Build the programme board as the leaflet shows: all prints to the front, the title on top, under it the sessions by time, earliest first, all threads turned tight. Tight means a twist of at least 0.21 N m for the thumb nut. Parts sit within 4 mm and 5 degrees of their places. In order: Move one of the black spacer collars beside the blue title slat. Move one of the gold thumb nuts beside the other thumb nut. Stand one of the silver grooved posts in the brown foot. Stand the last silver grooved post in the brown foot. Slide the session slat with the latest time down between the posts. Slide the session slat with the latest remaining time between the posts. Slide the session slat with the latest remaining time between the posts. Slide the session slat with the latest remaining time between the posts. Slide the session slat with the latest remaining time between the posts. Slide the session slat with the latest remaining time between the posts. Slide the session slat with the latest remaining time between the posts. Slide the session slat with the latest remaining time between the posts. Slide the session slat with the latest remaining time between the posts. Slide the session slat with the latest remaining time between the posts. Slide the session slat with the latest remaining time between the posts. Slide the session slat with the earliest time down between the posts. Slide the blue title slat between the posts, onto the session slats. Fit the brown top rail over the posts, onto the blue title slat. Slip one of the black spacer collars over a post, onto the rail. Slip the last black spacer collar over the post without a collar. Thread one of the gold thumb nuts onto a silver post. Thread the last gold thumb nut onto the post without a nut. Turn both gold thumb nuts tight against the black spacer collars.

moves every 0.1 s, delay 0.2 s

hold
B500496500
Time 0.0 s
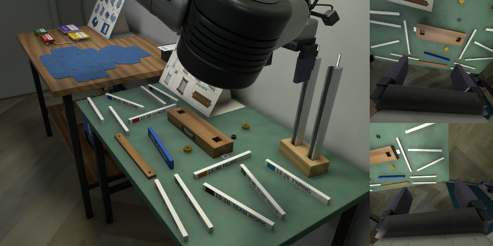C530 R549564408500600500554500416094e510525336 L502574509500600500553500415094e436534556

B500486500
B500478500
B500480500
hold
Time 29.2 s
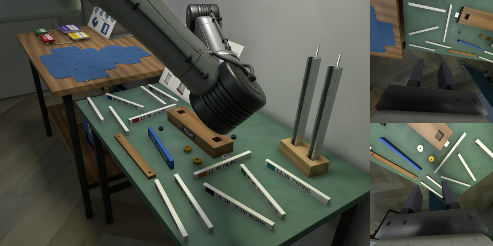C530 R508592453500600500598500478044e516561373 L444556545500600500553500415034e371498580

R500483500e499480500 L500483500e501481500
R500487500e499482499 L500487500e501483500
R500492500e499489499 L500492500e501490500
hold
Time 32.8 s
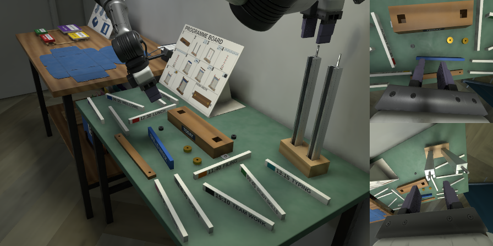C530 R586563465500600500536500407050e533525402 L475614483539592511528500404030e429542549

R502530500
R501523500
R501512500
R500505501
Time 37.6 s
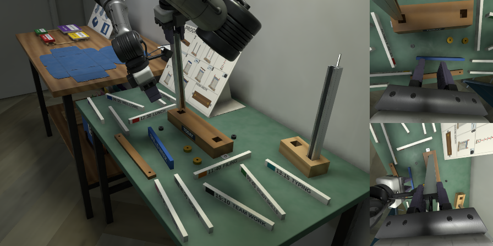C530 R490572499507595530584478550026e520543412 L475614483539592511528500404030e429542549

R500507499
R499503498
R499501496
R499500494
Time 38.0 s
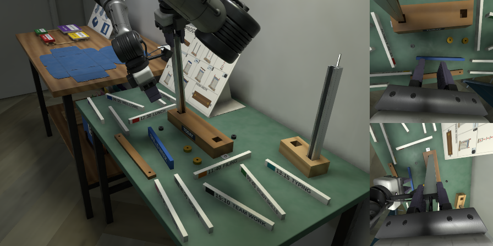C530 R490575499507595530584478550026e519544411 L475614483539592511528500404030e429542549

R499500494
R499499497499500500500
R502497508495500501500
R505495519491500502500
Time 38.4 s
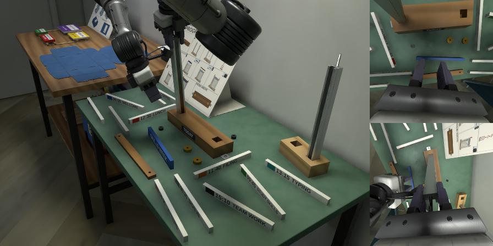C530 R490575497507595530584478550026e519544409 L475614483539592511528500404030e429542549

R506495526489500503500
R506496527489500503500
R506497526490500503500
R506498526490500503500
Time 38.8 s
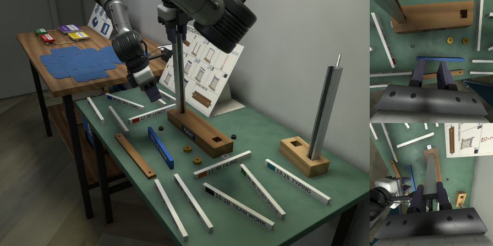C530 R492573505504598518585487552026e518541419 L475614483539592511528500404030e429542549

R506499527490500502500
R505500526491500502500
R504502518
R502502509499500501500
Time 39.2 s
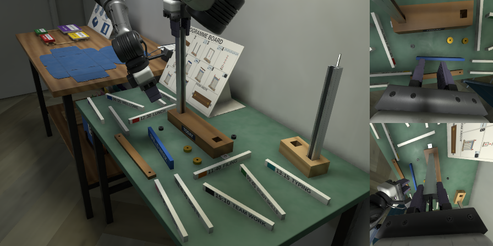C530 R494573516501600503585498553026e514535434 L475614483539592511528500404030e429542549

hold
hold
hold
R500508501
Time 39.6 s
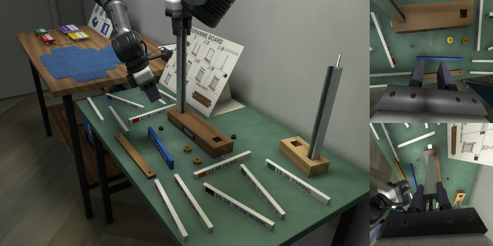C530 R495574520500600500585500553026e511533440 L475614483539592511528500404030e429542549

R500516501502500500500
R499518500 L500500500
R499514500
R500507501501500501500
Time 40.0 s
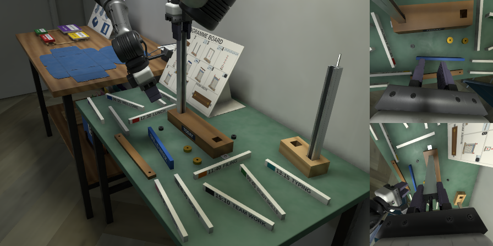C530 R495578520500600501585500553026e510534440 L475614483539592511528500404030e429542549

hold
hold
hold
R500500500
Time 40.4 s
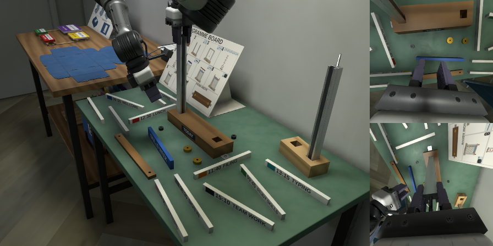C530 R495581520499600501585500553026e510535439 L475614483539592511528500404030e429542549

hold
hold
hold
R500499500
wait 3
R500500501500500500524
hold
R500500500
hold
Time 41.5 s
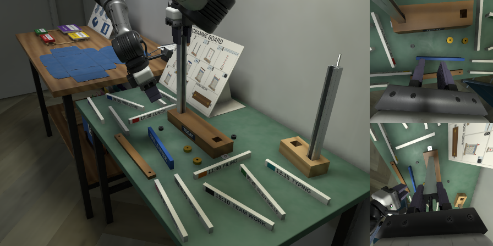C530 R495581520499600501585500553026e510536439 L475614483539592511528500404030e429542549

hold
hold
hold
hold
